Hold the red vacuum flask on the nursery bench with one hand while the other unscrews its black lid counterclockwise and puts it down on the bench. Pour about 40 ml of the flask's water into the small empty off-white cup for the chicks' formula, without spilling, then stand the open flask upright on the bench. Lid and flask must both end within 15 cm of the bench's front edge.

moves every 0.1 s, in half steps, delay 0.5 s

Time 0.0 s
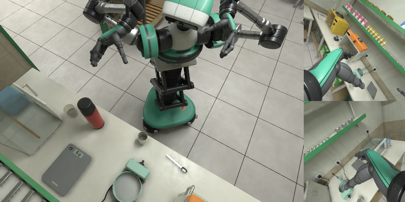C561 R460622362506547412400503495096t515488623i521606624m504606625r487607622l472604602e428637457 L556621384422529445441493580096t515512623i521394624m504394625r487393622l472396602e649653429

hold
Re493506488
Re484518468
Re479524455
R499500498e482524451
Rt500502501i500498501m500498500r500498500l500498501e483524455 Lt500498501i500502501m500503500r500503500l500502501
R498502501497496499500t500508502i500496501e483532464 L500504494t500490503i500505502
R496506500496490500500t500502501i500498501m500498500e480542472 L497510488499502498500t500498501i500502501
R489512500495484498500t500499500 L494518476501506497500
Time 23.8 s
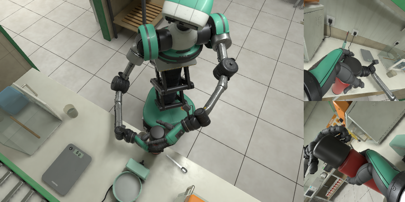C561 R511718318595500531531500405048t516510624i520576625m504570625r488574621l472593607e449730410 L501694319420552531536500593096t515510624i521397625m504396625r488396622l472397603e593679399

Lt500497500i500503500m500504500r500504500
Lt500497500i500503500m500504500
Lt500497500i500503500m500504500r500504500l500497498
Lt500497500i500503500m500504500r500504500
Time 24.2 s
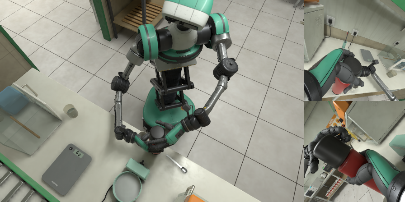C561 R511718318595500531531500405048t516510624i520576625m504570625r487575622l472593607e449730410 L501694320420552531536500593085t515503625i521404626m504401626r488399622l472399604e593679399

Lt500497500i500503500m500504500r500504500l500497498
Lt500497500i500503500m500505500r500504500
Lt500497500i500503500m500505500r500504500l500499500
Lt500497500i500503500m500505500r500504500
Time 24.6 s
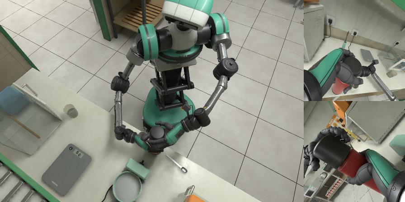C561 R511718318595500531531500405048t516510624i520576625m504570625r487575622l472593607e449730410 L501694320420552531536500593078t515499625i521407626m504406626r488403622l472399604e593679399

Lt500497500i500503500m500505500r500504500
Lt500497500i500503500m500505500r499504500
Lt500502500i500503500m499500500r499499500
Lt500502500i501503500
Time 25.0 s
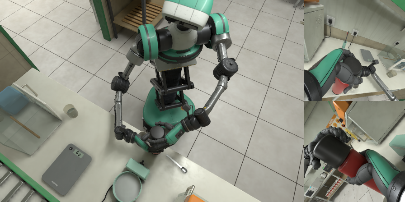C561 R511718318595500531531500405048t516510624i520576625m504570625r487575622l472593607e449730410 L501694319420552531536500593070t515496625i521411626m504412626r488409622l472396602e593679399

Li501503500
Lt500501500i500504500
Rt499532496m501495499r501493498l500498501 Li500504500
Lt500499500i500500499
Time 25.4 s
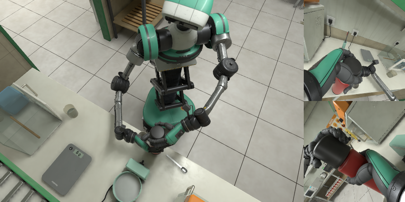C561 R511718318595500531531500405048t516510624i520576625m504570625r487575622l473593607e449730410 L501694319420552530536500593065t515494625i520414626m504414626r487411622l472396602e593679399

Lt501482499i500508499m501505499r500502500l500501500
Lt502466496i499516498m501510498r501504500l500501501
Lt503460492i499521497m500512498r501505500l500501501
R500500500500502500500 L500498500500496500500t502464493i499521497m500513498r501506500
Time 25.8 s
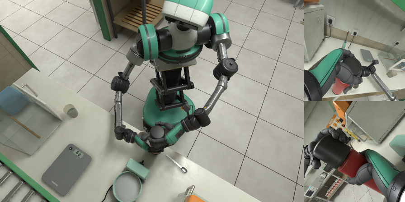C561 R511718318595500531531500405048t515510624i520576625m504570625r488574621l472593607e449730410 L501694319420552531536500593066t515496625i521418626m504413626r487410622l472396602e593679399

R500498500500508500500 L500498500500492500500t502462491i499525495m500518497
R502500499501516502500 L503498501500482500500t502463491r500506500l500502501
R502500499498522501500 L501498502500474500500l500502501
R501500497498528501500 L501496502500470500500r500506500l500503501e540450503
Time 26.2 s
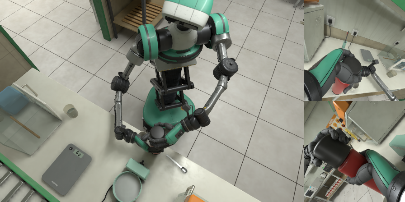C561 R511718318595500531531500405048t516510624i520576625m505570625r488574621l472593607e449730410 L501694320420552530535500594056t516488624i521419625m504414625r488411622l472396603e593679399

R499500498500530500500 L498496501500468500500l500503501
R498498496500530500500 L497496499500466500500l500503501e512418512
R498500496500528500500 L497496499500468500500l500503501e488412514
R499500498500526500500 L497494499500470500500l500504501e474412520
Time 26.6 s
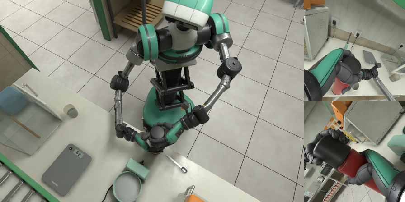C561 R511718317598500521521500402048t516510624i520576625m505570625r488574621l472593607e448731414 L501694319417552520524500597055t515488624i521420625m504415625r487411622l472400605e600678399

R499498498500522500500 L497494499501474502500l499503501
R501500497500520500500 L499494498503478501500
R501500497501520502500 L500496500503476501500
R501500497503526501500e456462508 L500496500500470500500
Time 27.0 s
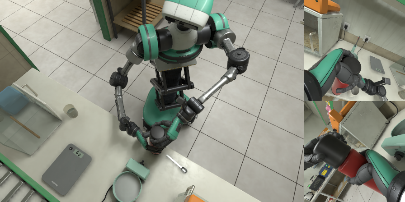C561 R511718316600500497497500400048t516510624i520576625m505570625r488574621l472593607e445733422 L500694318415553498498501600055t515487624i521420625m503415625r487411622l473410609e603661401

R507492501498524496500e436432492 L499494498501468502500e502524490
R507494501498520496500e428402474 L497494499501470502500
R501500497503520501500 L499496498501474502500e492520492
R497502497502522504500 L497498499501476502500t503461491r501506499l499498500e489528489
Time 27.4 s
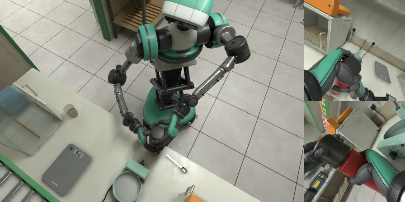C561 R511718315598501480480500402048t516509624i520575625m505570625r488574621l472593607e441732426 L500695317417553484481500598055t515488624i521421625m503415625r487411622l473412609e598651404

R497502499501526502500 L497498499501472502500e485530489
R499498498501528502500 L500494500501466502500e475526491
R499498498501530502500 L500496500501464502500t503462491m501516497r501507500l500501500e469526493
R499500498500530500500 L500498500501464502500e465532493
